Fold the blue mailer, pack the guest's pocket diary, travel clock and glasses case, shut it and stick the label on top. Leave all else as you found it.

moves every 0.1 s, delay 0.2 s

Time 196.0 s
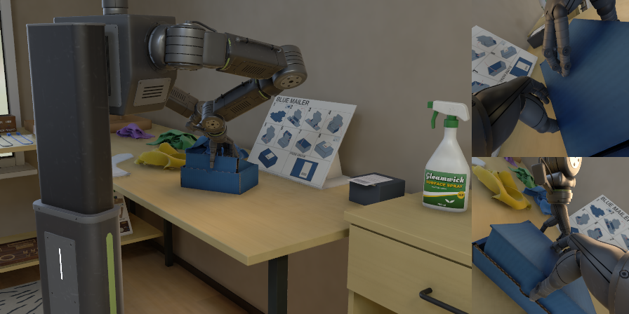C511 R487591680494599511531491595080t513492604i518588605m504590604r489585602l477583589e537514615 L492601707496599490406500535040t512487605i518434606m503434605r489433602l477432592e411522702

Rt499497499i499503499m499500501r500504500l500504498 Li501501499
R499504498494500503500r500503500
R499504500488500504500e496483511
R499504501485500505500r500501500e494480514 Li499499501
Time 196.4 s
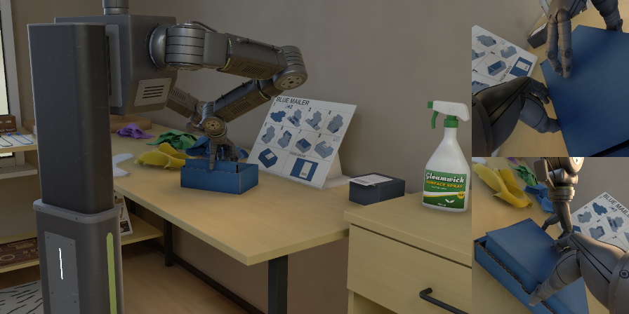C511 R487592680492599508531495595080t512488603i517591604m504592604r489590602l477587586e537514615 L492601707496599490406500535040t514487605i518435605m503434605r489433602l477432592e411521702

R499503501489500504500t500501500i500499500m499498501e495484511 Li499499501
hold
Lt502500500
hold
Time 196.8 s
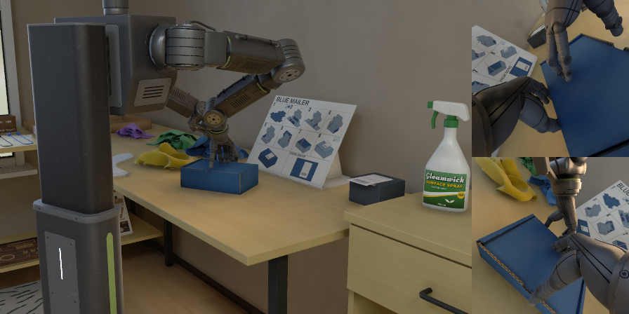C511 R487592680488599496531507595080t512489603i517590604m503592604r489591602l477588586e535509619 L491601707496599490406500535040t514487605i518434606m503434605r489433602l477432592e411521702

Rm500498501
R499502499m500497501 Lt501500500
R499499499
R499496499
R499493499m500497501
R499493499m500501500
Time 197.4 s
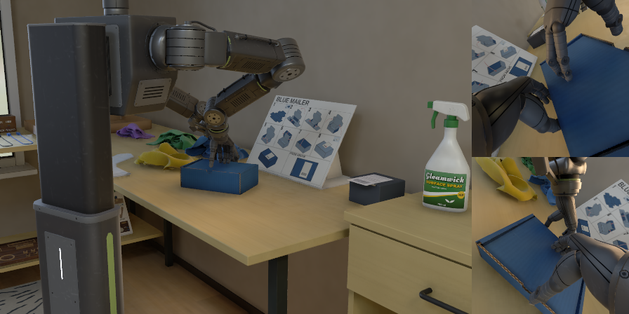C511 R487592680488599495531508595080t512489603i517590604m503590605r489591602l477588586e535508619 L491601707496599490406500535040t514487605i517434606m503434605r489433602l477432592e411521702

hold
R500498499 Lt500500499
R500500499 Lt499500500
hold
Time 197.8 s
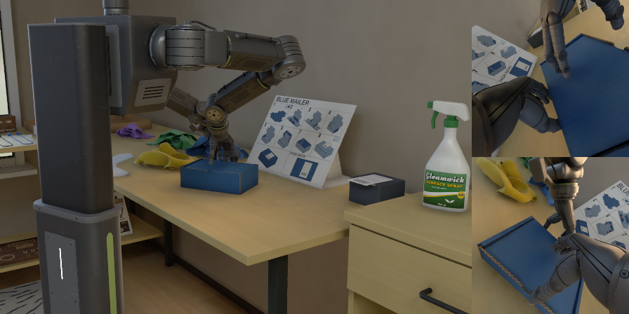C511 R486590680488599495531509595080t512489603i517590604m503590605r489591602l477588586e536507619 L491601707496599490406500535040t514487604i517434606m503434605r489433602l477432592e411521702

hold
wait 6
R500485499t500509502i500499501m500497500r500497501l500498501 L503489506
R503470496501500499500t500515502i500494502m500491500r500491501l500494504e506474494 L506475512
R516465484505503496500t500517501i500490501m500488500r500488500l500490505e515474479 L504458512501499500500
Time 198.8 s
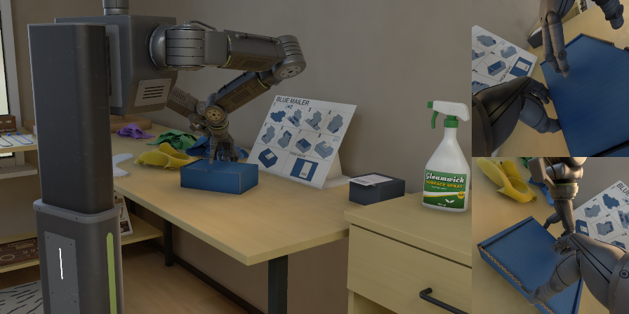C511 R487589680487599495531509595080t512490603i517590604m503590605r489591602l477588586e536506618 L492600707496599490406500535040t513487605i517434606m503434605r489433602l477432592e411521702

R532472470510507491500t500512500i500490501m500488500r500489500l500490504e523484463 L496451506502497500500
R545485457515510488500t500505500i500490500m500488500r500489500l500491503e527499448 L478459494504492500500
R552495451518512486500t500503500i500495500m500495500r500495500l500497501e526510439 L461474485506486499500
R554500449519512485500t500501500i500495500m500495500r500495500l500497500e523522428 L452488480507484499500
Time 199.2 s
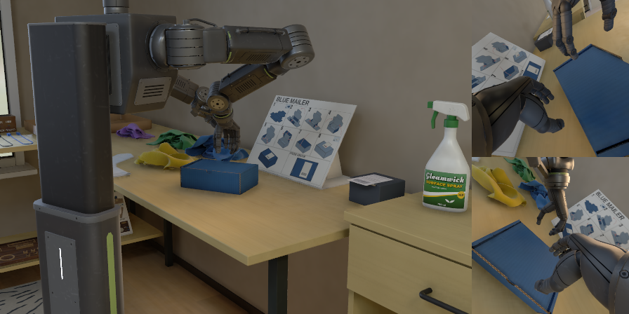C511 R497578672496600506537496593057t512507604i517578605m503576605r489577602l477575591e543500607 L491585710497600493405499531040t513487605i517434606m503434605r489433602l477432592e407509706

R555502449519513484500t500501500i500495500r500497500e516535415 L454495480506485498500e482441500
R556504448519513484500t500505500i500498500m500499500l500498500e507540405 L469499486503491499500
R558505447520513484500t500501500i501498500m500499500e495535406 L485500492
R558505447520513483500i501499500e489521415
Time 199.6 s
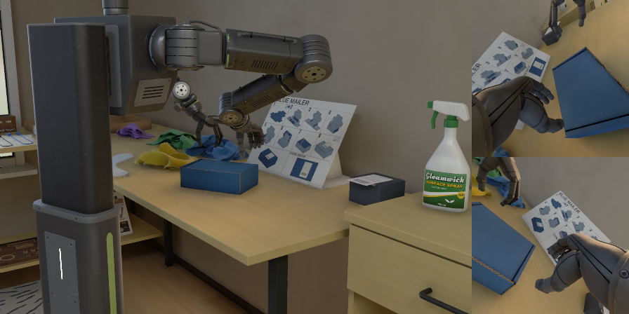C511 R517577656516595529547467582050t512508604i517572605m503571605r489572602l477572591e550511579 L476581704500600500401500514040t513487605i517434606m503434605r489433602l477432592e398489707

R558505448519513483500t500498500e486508430
R557505448519513483500i500499500e486500445
R555505449519513484500e487498458
R550504453518512485500e489500471
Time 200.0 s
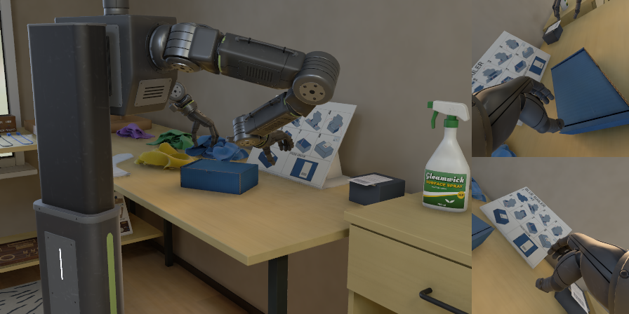C511 R539578638539580545550440563049t512509604i518571605m503571605r489571602l477573591e547517552 L475581704499600500401499513040t513487605i517434606m503434605r489433602l477432592e398488707

R546504458516510486500e491501479
R543505463515509488500e490507482 L499501499
R543508468514509489500e487515481
R543512472512509489500e485523483
